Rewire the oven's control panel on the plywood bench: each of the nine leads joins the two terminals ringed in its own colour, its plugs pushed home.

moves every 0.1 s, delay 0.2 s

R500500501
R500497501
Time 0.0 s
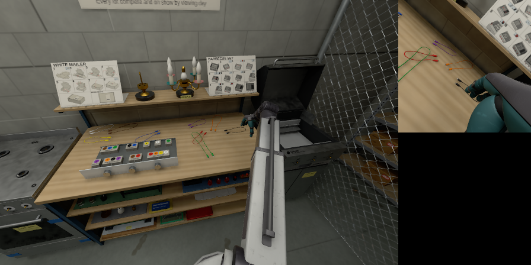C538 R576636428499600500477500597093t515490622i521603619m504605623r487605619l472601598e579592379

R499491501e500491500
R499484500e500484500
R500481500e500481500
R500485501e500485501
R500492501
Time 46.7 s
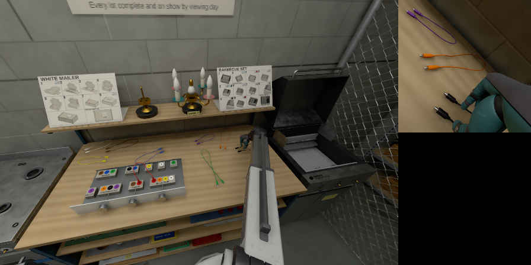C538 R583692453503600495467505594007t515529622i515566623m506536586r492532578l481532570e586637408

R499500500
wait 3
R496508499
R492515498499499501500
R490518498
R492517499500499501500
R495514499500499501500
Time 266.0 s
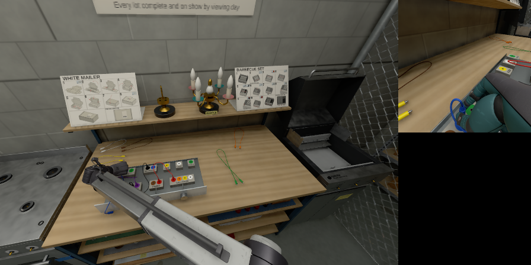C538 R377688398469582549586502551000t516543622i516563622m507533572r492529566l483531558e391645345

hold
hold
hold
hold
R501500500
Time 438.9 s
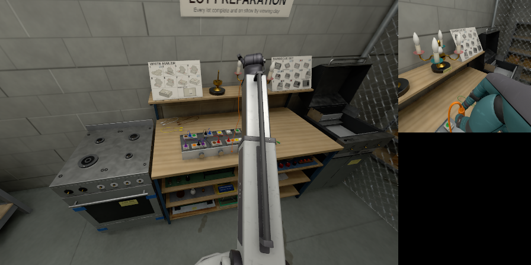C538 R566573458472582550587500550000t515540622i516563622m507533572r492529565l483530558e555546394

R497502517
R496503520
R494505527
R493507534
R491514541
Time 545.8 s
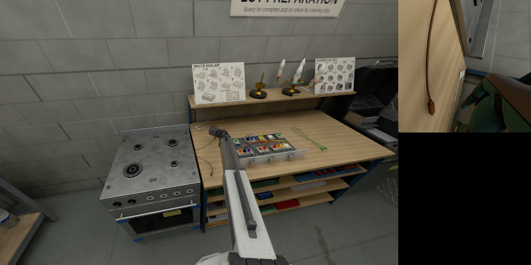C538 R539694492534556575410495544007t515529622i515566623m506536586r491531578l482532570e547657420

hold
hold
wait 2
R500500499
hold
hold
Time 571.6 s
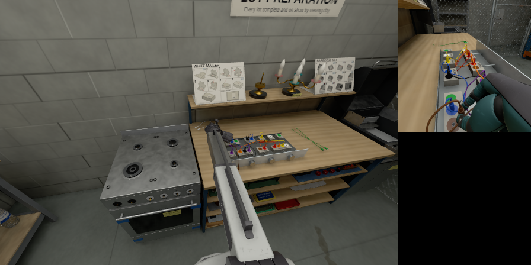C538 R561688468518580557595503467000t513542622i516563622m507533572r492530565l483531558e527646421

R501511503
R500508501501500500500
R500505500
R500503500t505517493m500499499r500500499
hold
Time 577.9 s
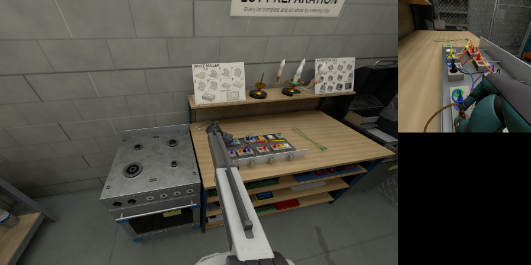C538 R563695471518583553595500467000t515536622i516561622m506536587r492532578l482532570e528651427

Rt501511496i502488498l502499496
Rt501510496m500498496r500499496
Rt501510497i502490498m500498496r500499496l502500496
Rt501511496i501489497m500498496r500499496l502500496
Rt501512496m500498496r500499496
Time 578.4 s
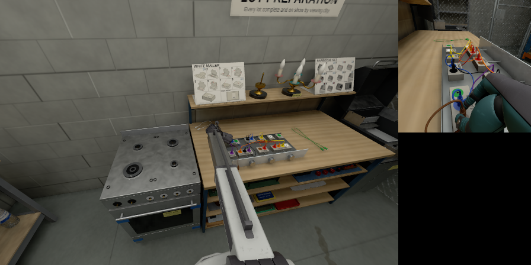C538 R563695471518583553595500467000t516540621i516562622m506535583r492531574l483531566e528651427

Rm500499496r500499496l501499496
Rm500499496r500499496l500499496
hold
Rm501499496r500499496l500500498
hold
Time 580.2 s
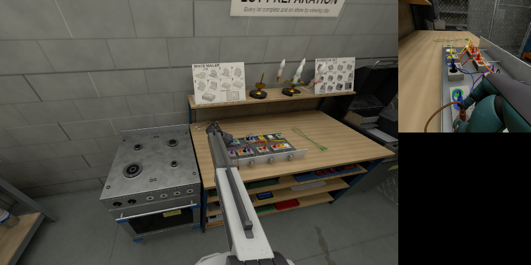C538 R563695471518583553595500467003t515532622i516563622m506536586r491531578l482533570e528651427

hold
R500500500
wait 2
Rt500502500i500498500
Rt500505500i501495499
hold
Rt500504500
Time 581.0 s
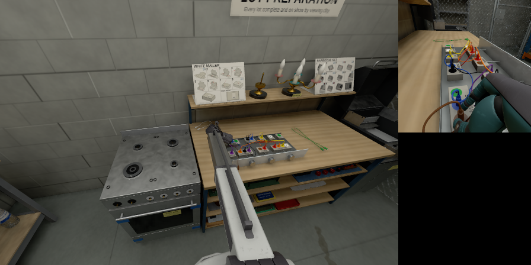C538 R562694470518583553595500467001t515533622i516562622m506536586r491531579l482533571e528651426

Rt500500499i500502501
Rt500505498i500497499m500499499r500500498l501500499
Rt501509496i501492498m501498496r500499496l501499497
Rt501511496i501489497l502499496
Rm501498496r500499496l502499496
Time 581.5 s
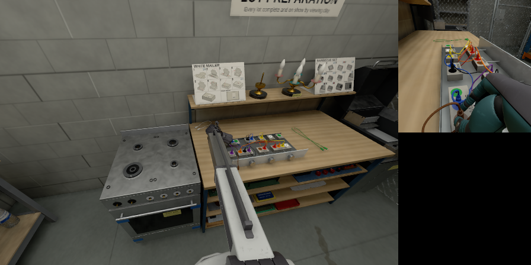C538 R562694470518583553595500467000t515536621i516560622m506536586r491531578l482533570e528651426

Rm500498496r500499496l502499496
Rm500498496r500499496l501499496
Rm500499496r500499496l501499496
Rm500499496r500499496l501499496
R500500500500500501500t502515494i502485496m500499496r500499496
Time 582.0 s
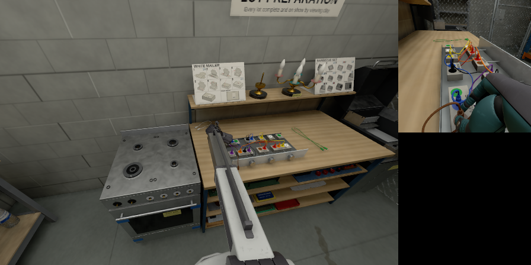C538 R562694470518583553595500467000t515537621i516559622m507533580r492530573l484531563e528651426

R501500500501500504500t504525488i505474490m500499496r500499496l500500498
R502500499502500505500t505531483i506468485m500500496r500499496
Rr500500496l500501499
Rt505534481i507467483m500500497r500500496l500501499
R501500501500500501500m500500497l500501499
Ri506467483m500500497r500500497
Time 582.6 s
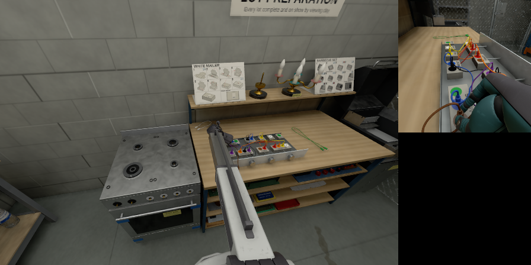C538 R563694470514583554594505467000t515538621i517558621m507532573r492528567l483530559e530650425

R500501500
hold
hold
R501503501
R500505501
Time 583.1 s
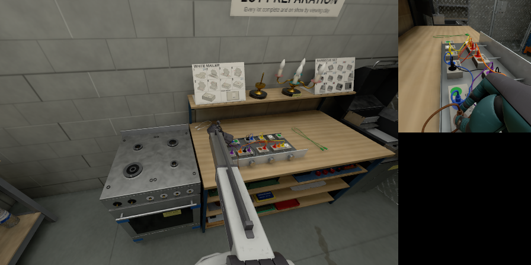C538 R563694470513583554594506467000t514538621i517558621m507532570r492528565l483531557e530649425

R500506501
R500508501
R501509501
R501510501
hold
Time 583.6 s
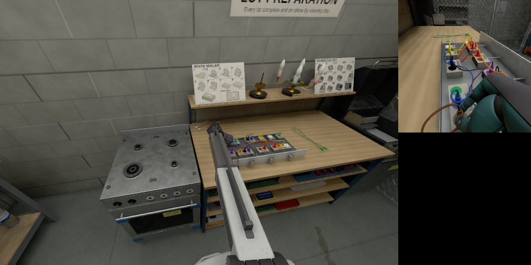C538 R563695470514583555594506467000t515538621i517558621m507532570r492528565l483531557e530650425

hold
R500509503
R500511503
R501512503
R501512503
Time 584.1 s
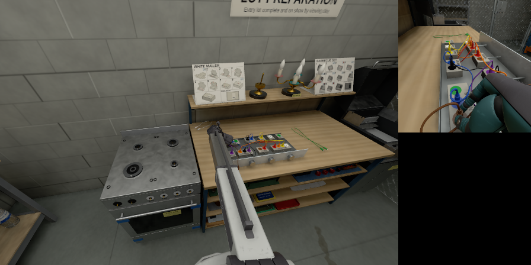C538 R563696470514582555594506467000t515538621i517557621m507532570r492528565l483531557e530651425

R500509503
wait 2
R500507503t504531484i505470486m500500501
R500505503t502516493i502484494m500501507r500500503l501499504
R500504503t500499499i499501500m500503513r499502509l500501508
R500502502t500492501i498507501m500504511r499501508l499500509
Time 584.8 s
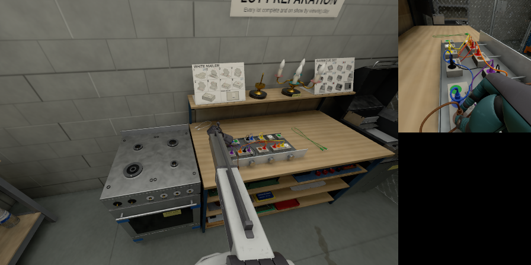C538 R563697471514583555594506467000t515538621i517558621m507532570r492528565l483531557e530652426

Rt500491501i498507501m499503509
Rt500491501i498506501m499502506r500501503l500500503
Rt500496500i499502500r500501503l500501502
Rt500499500i500499500r500501503l500501502
Rt500501500i500499500r500501503l500501502
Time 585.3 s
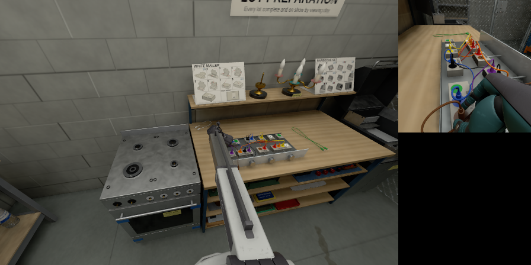C538 R563697470513583554594506467007t515529622i515566623m506536585r491530575l482531566e530651425

Rl500501504
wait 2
R498487492t500499500i500501500
R497471484
R498454479
R500445476499499499500
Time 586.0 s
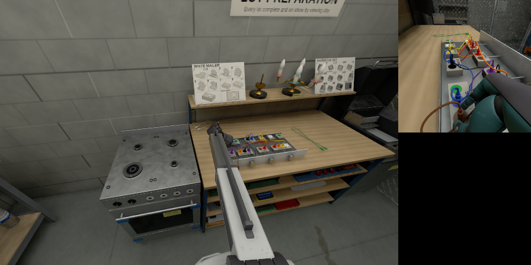C538 R562693468513583554594506467007t515529622i515566623m506537587r491531579l482532570e529646421

R505450463498498499500
R510463449498498498500
R512476440497498497500
R513485436495497497500
R514493434493497497500
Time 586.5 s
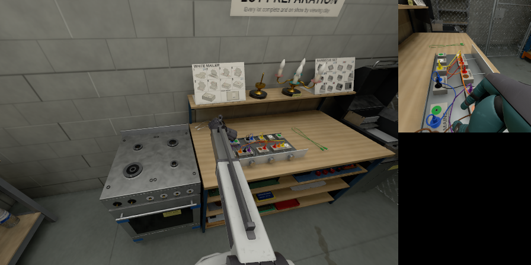C538 R564669448513584553595504470008t515529622i515566623m506537587r491531579l482532570e532627399

R515500434491497497500
R514509436488496496500
R514517438485496496500
R514528442481496496500
R514537449479495497500
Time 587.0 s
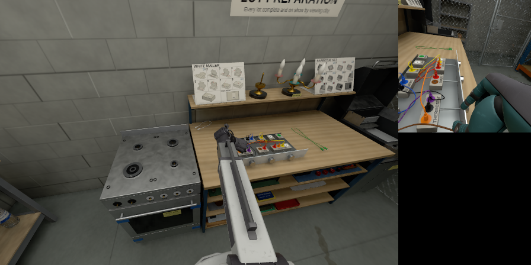C538 R571668416515589543597495476008t515529622i515566623m506537587r491531579l482532570e536626373

R511543464479496497500
R508544479482497498500
R505537491488498499500
R502527497
R501515500
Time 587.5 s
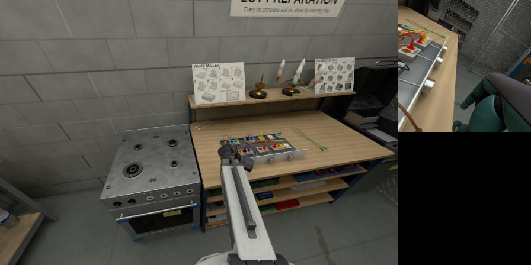C538 R577687392518598512598483488008t515529622i515566623m506537587r491531579l482532570e540640361

hold
hold
hold
R495502506503505499500
R489505511507510498500
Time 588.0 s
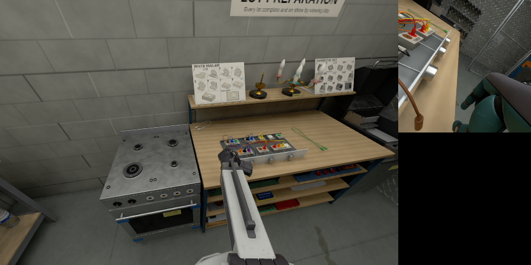C538 R578694390518598508598483489008t515529622i515566623m506537587r491531579l482532570e541645361

R487506513509511497500
R487506513509511497500
R488505513508511497500
R488505513508511497500
R488506513509511497500
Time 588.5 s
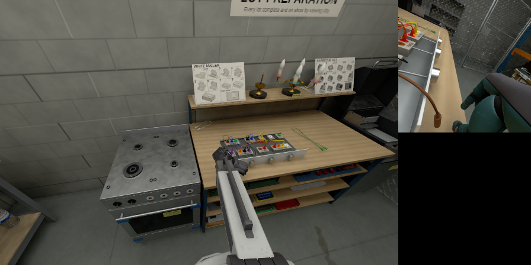C538 R572697396525595517594481470008t515529622i515566623m506537587r491531579l482532570e535649367

R489506513508510498500
R495505511504507499500
R502503509
R504502507500500500500
R504501506
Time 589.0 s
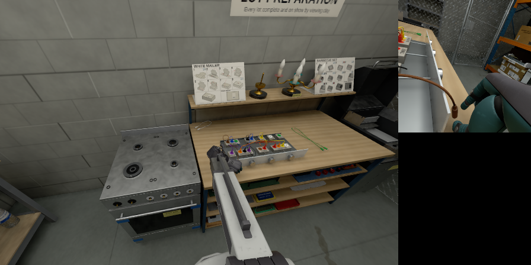C538 R569699403532592523586482453008t515529622i515566623m506537587r491531579l482532570e529654377

R503501504
R502501503
hold
R500500501
hold
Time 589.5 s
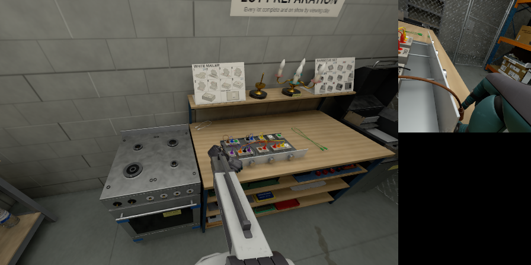C538 R570700404532592524586482453008t515529622i515566623m506537587r491531579l482532570e530654379

hold
Rt500502500i500498500
Rt500505500i500495499
hold
Rt500504500
Rt500504500i500501500
Rt500504500i500503500
Rt500504500i500503501
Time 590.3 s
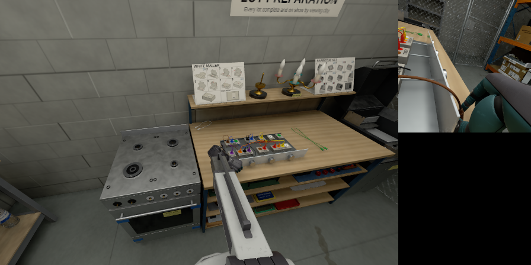C538 R570700404532592524586482453000t515534622i516561622m506537587r491531579l482532570e530654379

Rt500504500i499503501
Rt500504500
Rt500504500i500498500
Rt500504500i501496499
Rt500504500i501495499
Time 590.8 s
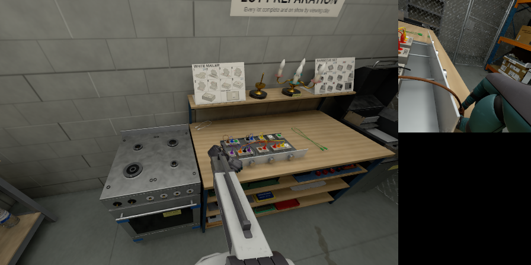C538 R570700404532592524586482453000t515539622i515565623m506537587r491531579l482532570e530654379

Rt500502499i500498500r500500499
Rt501507496i501495499m500499498r500499497l501500499
Rt501512494i501490498m501498496r500499496l501499496
Ri501488498m501498496r500499496l502499496
Rm500498496r500499496l502499496
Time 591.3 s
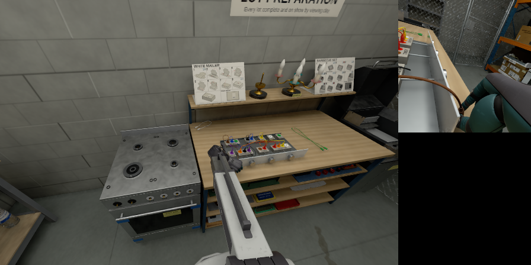C538 R570700404532592524586482453000t515540622i516563622m506537586r491531578l482532570e530654379

R500499501m500498496r500499496l502499496
R500497501m500498496r500499496l501499496
R500495500t501512495i501491498m500498496r500499496l501499496
R500494500m500499496r500499496l500499496
R500492500m500499496r500499496l500500497
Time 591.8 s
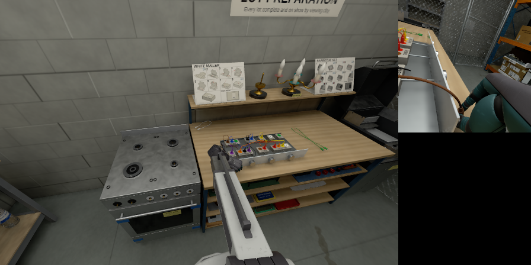C538 R569698404532592524586482453000t515540621i516562622m506535582r492529572l484530562e530653379

R501492501m501499496r500499496
R501495501m501499496r500499496l500501498
Rm500499496r500500496
Rm500499496
Rm500499496r500500497
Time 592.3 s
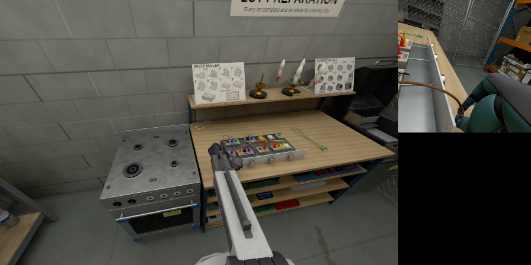C538 R570695404532592524586482453000t515540621i516562622m507534576r492528566l483531557e530650378

R500498500m500499496r500500497l501500500
R499487498m500499496
R498473497
R501460502501500500500
R507452511502499501500
R519457524504496503500
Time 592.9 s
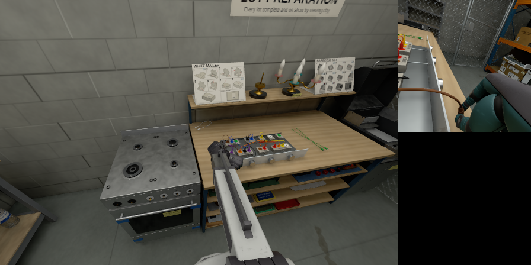C538 R569687403532592524587482453000t515540621i516562622m507532571r492528565l484531557e530642377

R529467534507493504500
R536477539508492504500
R540484540509491503500
R544490540509490502500
R547494537508490502500
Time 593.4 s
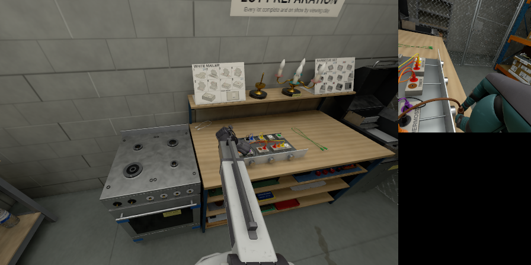C538 R582669419523591536592492461000t515540621i516562622m507532571r492528565l484531557e545626385

R550499533508491501500
R552504530507491500500
R552512526506491500500
R551520521505492500500
R540528513504494499500
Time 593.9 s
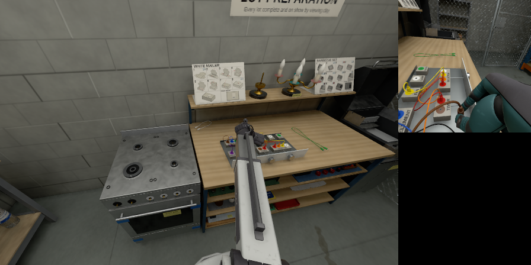C538 R604667436514586549597499475000t515540621i516562622m507532571r492528565l484531557e565626391

R525533507503496499500
R512532503
R503524501
R500513501
hold
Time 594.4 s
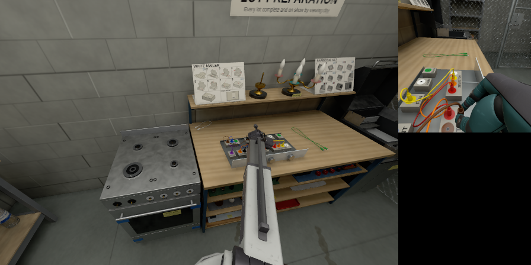C539 R617681440510583555599500483000t515540621i516562622m507532571r492528565l484531557e576639391

hold
hold
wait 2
R498500501
hold
hold
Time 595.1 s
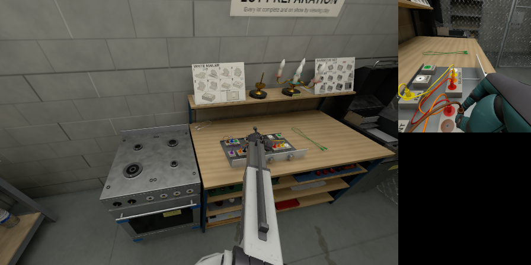C538 R622684443509583556599500484000t515540621i516562622m507532571r492528565l484531557e582642393

hold
R501505507t503519491i503483495m500500501r499501499l500500502
R502511514500500501500t505528485i505473490
R502513518t505529484i505472489l500500501
R502513516t505529484i506470488m500500499r500500498
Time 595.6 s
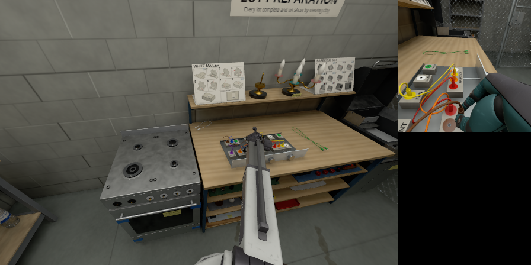C538 R622686445509583555599500484000t515541621i516562622m507532571r492528565l483531557e582642394

R501512510
R500510503
R500507500501499500500
R500505500
R500503500500500500500t503522490i504478493m500500499r500500498l501500500
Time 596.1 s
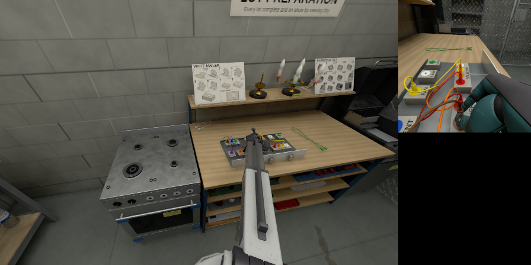C539 R618692447509583556599501483000t516541621i516561622m507532571r492529565l483531557e577648398

Rt501514495i502487497
hold
R499500501t502515494i500488497
Rt503517493
R500500500500500503500
